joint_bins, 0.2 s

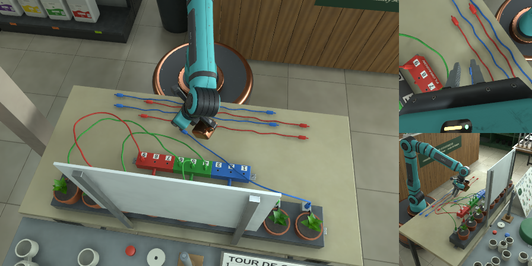R joints -11 0 110 -25 87 -52, 591 10 90, -19 -46 -87, -93 37 0, 25. Camera 1138 201 1023, -48 -10 -87, -17 99 -2

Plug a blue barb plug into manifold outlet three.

125 133 130 132 126 142 57
